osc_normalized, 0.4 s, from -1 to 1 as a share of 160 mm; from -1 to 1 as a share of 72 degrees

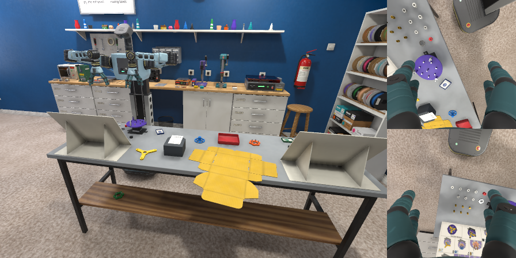R 370 -137 332, 0 0 -100, -17 98 0, 112, tips 19 -66 131, 19 66 131, -19 66 131, -19 -66 131. L 370 163 331, -1 -1 -100, -91 42 0, 112, tips 19 66 131, 19 -66 131, -19 -66 131, -19 66 131. Base. Camera 1791 819 637, -90 -11 -42, -13 99 2

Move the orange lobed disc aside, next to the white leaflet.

[-0.002, -0.002, 0.000, 0.000, 0.000, 0.000, -1.00, 0.000, 0.000, 0.000, 0.000, 0.000, 0.000, 0.000, 0.000, 0.000, 0.000, 0.000, 0.000, -0.002, -0.002, 0.001, 0.000, 0.000, 0.000, -1.00, 0.000, 0.000, 0.000, 0.000, 0.000, 0.000, 0.000, 0.000, 0.000, 0.000, 0.000, 0.000, 0.020, 0.172, -0.031]
